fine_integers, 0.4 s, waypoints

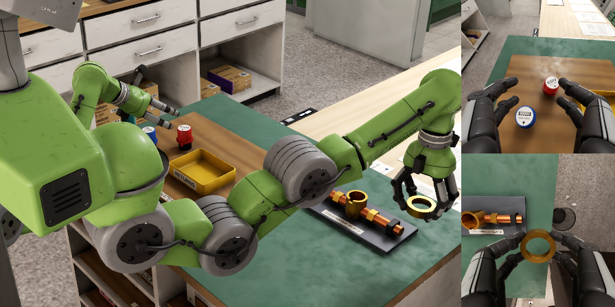R 652 -381 994, 0 0 -100, 0 -100 0, 37, tips 19 -27 146, 18 26 146, -18 26 146, -18 -26 146. L 564 324 976, 78 -2 -63, -2 -100 0, 65, tips 18 40 147, 18 -41 147, -18 -41 146, -18 41 147. Base. Camera -314 -815 1727, 60 61 -52, 71 -71 -1
65193,-38072,99421,-31386,51,17,3691,1889,-2659,14563,1842,2632,14599,-1842,2602,14586,-1842,-2644,14573,56380,32433,97563,28262,-226,13443,6490,1841,4018,14697,1843,-4073,14681,-1842,-4103,14650,-1842,4069,14667,0,0,0

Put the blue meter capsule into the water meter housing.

65201,-38012,99481,-31391,50,12,2231,1823,-670,13864,2342,-368,13399,-1342,-298,13386,-1342,257,13374,52879,35371,96981,27679,-2460,12863,6451,1840,4000,14694,1842,-4044,14680,-1842,-4003,14650,-1842,4066,14662,-5,6,1
